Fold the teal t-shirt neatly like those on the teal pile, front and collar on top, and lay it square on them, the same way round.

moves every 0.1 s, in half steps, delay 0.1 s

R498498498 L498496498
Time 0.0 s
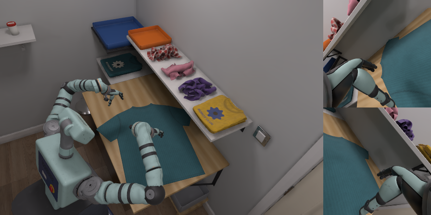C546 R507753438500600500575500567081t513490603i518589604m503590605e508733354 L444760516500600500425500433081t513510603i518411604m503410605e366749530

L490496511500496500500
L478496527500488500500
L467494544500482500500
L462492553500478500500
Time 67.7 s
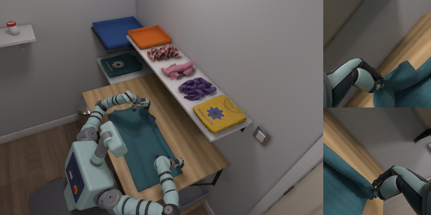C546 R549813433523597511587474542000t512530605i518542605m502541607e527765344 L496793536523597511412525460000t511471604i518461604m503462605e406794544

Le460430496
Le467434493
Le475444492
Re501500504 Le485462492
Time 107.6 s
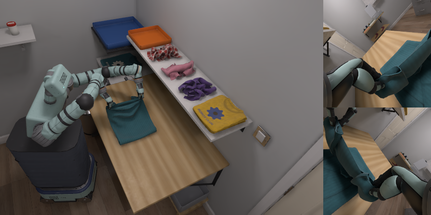C546 R432780523500600500568500427000t513528605i518541605m503538605e412717469 L481780548500600500454500589000t512473604i518462604m503461606e414765600

hold
hold
R499496496 L499496496 B499501500
R501496492 L499496494 B499502500
R501496490 L499496492 B499504500
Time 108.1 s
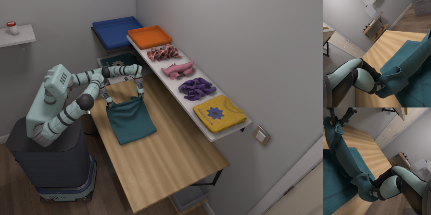C546 R432780523500600500568500427000t513528605i518541605m503538605e412717469 L482780548500600500454500589000t512473604i518462604m503461606e414765599

R504498488 L504496488 B498505500
R504498488 L506498487 B497506500
R504496484 L504496484 B496508500
R507496481 L505494480 B495509500
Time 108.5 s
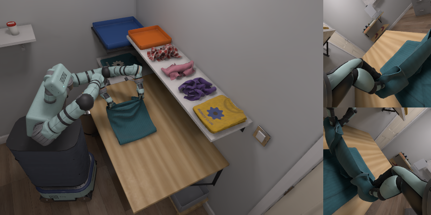C546 R432780523500600500568500427000t513528605i518541605m503538605e411716469 L482780548499600500454500589000t512473604i518462604m503461606e414765600

R507496479 L507496479 B495510500
R509496477 L509496477 B495511500
R511498477 L511496477 B494511500
R512498473 L512496475 B494512500
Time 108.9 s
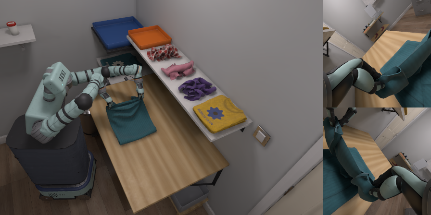C546 R432780523500600500568500427000t513528605i518541605m503538605e409716469 L482780548499600500454500589000t512473604i518462604m503461606e414764600

R510498471 L510496471 B494513500
R512496471 L510496471 B493514500
R512496471 L512496471 B493514500
R512496471 L512496473 B493515500
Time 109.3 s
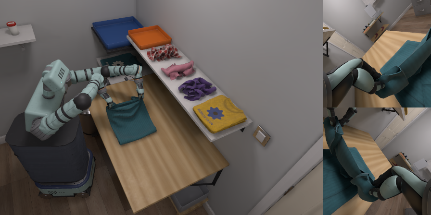C546 R432780523500600500568500427000t513528605i518541605m503538605e408715469 L481780547499600500454500589000t512473604i518462604m503461606e413763600

R514498472 L512496471 B493515500
R514498472 L512496469 B493514500
R512496469 L512498469 B493514500
R512496469 L512496469 B493515500
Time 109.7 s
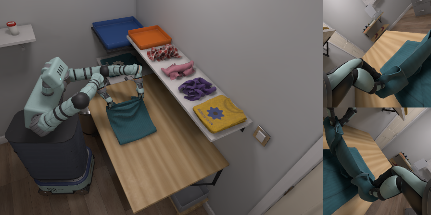C546 R432780523500600500568500427000t513528605i518541605m503538605e405715470 L481780548499600500454500589000t512473604i518462604m503461606e412762599

R512496473 L510496473 B493514500
R512498475 L510496475 B494513500
R512498473 L510496475 B494513500
R512498473 L510498475 B494513500
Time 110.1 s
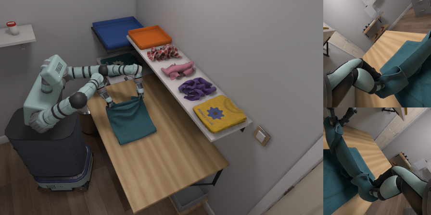C546 R431780523500600500568500427000t513528605i518541605m503538605e402715470 L481780548499600500454500589000t512473604i518462604m503461606e411760598

R509496477 L507496477 B494511500
R507496481 L507496481 B495510500
R507498481 L507496479 B496510500
R507498483 L507498483 B496508500
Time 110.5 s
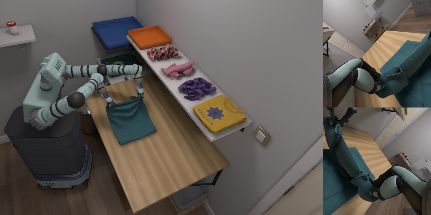C546 R431780523500600500568500427000t513528605i518541605m503538605e399715471 L481780548499600500454500589000t512473604i518462604m503461606e408757595

R506498487 L504498488 B496507500
R504496486 L500496488 B497506500
R501496490 L497496492 B498505499
R501496494 L499496494
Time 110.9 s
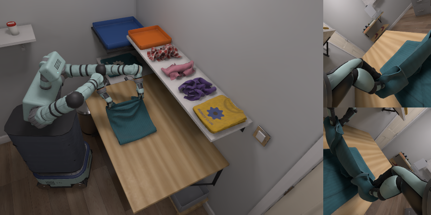C546 R431780523500600500568500427000t513528605i518541605m503538605e397715471 L481780548499600500454500589000t512473604i518462604m503461606e407756594

R501498496 L499496496 B499501500
hold
hold
hold
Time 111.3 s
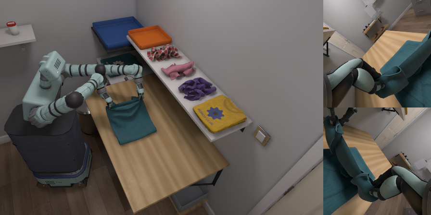C546 R431780523499600500568500427000t513528605i518541605m503538605e397715471 L482780548499600500454500589000t512473604i518462604m503461606e407755592

L494498501
R498496500
hold
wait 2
R495506509498500498500 L490506511498500500500
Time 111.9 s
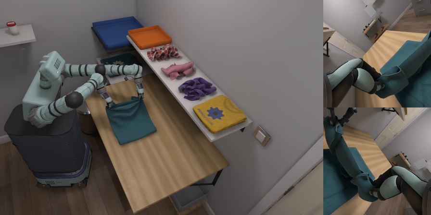C546 R431780523500600500568500427000t513528605i518541605m503538605e397715471 L481780548500600500454500589000t512473604i518462604m503461606e407755593

R493516519498498498500 L489516521496500497500
R494522527496498497500 L490522527496500497500
R492524529497498495500 L490526529496500497500
R490528529497496495500 L490528529494500497500
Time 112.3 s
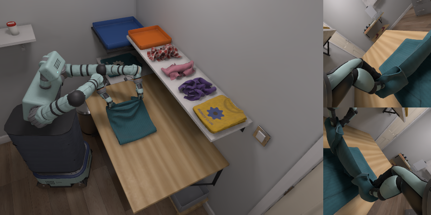C546 R431784527501600497569497428000t513528605i518541605m503538605e398716476 L480784552501600498454502589000t512473604i518462604m503461606e407760600

R492530529497496495500 L490530529492500497500
R491534531497498493500 L489534531492500497500
R491536531497496493500 L489538531494500497500
R494538529495496495500 L492540529494500497500
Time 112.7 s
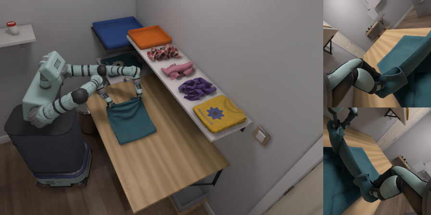C546 R429792534506600495570492429000t513528605i518541605m503538605e400720485 L479792559504600493454508588000t512473604i518462604m503461606e405769610

R492542527495498495500 L494540527494500497500
R492544529497496495500 L494542529494500497500
R494542529497496495500 L492542529494500497500
R496542528497498495500 L494544525494500497500
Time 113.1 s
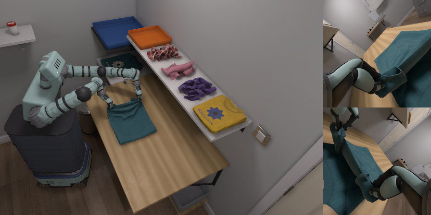C546 R428802541509599491572487432000t513528605i518541605m503538605e402726495 L478802565506599489454513588000t512473604i518462604m503461606e402778617

R495544521497496495500 L495544520494502497500
R496544514499496496500 L496542512
R497540506499498496500 L495542505496500499500
R498538500499498496500e510540514 L496538499496498497500
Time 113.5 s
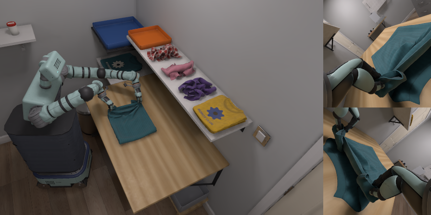C546 R428812546512599488573483433000t513528605i518541605m503538605e402733503 L478812569508599485455517588000t512473604i518462604m503461606e399785620

R499536496499496496500 L499534496496500497500
R501532494499496496500 L501532494496500497500
R503526494 L501526494
R501514494498500498500 L499514496
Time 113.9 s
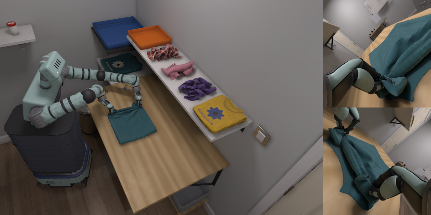C546 R429820545515598487574480435000t513528605i518541605m503538605e404739505 L478821569509598482455520587000t512473604i518462604m503461606e397790620

hold
hold
R501488494 L499488494496500497500
R501478490498500498500 L501478490494498497500
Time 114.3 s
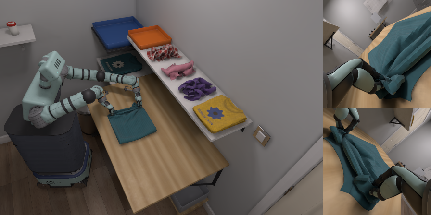C546 R429821545516598486573479435000t513529605i518541605m503538605e404741506 L478822568510598482455521587000t512473604i518462604m503461606e397791619

R502472488495500495500 L504472488494498497500
R502470486495500493500t503531485 L504468488494498497500
R504470484495500493500 L504468486494496497500
R504468484495500495500 L504468484495496495500
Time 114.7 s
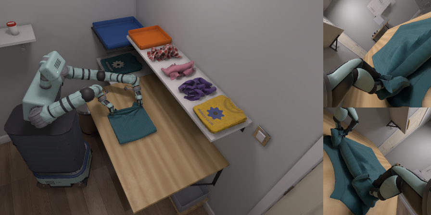C546 R430816542520597483573474436000t513529605i518541605m503538605e403736505 L480816566512597477454526585000t512473604i518462604m503461606e397790619

R504466484495500495500 L505466482493496495500
R505468482495500493500 L505464482493496495500
R505466479495500493500 L507464481493496495500
R505466477493502493500 L507466481493496495500
